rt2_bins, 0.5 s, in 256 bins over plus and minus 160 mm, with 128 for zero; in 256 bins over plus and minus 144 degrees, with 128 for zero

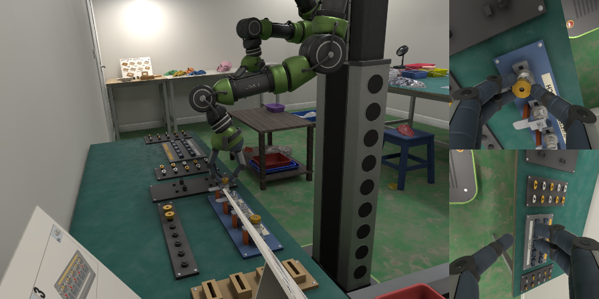R 224 -198 248, 47 7 -88, 87 12 48, 26, tips 0 -22 145, 12 21 147, -12 21 147. L 427 162 70, 8 -4 -100, -87 48 -9, 16, tips 0 16 145, 12 -17 147, -12 -17 146. Base. Camera 707 1006 450, -30 -90 -31, -94 33 -6

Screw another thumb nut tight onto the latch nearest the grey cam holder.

0 128 128 128 128 128 128 203 128 128 128 128 128 128 128 128 128 130 129 128 128 130 78 253 128 128 128 128 128 128 128 128 128 128 128 128
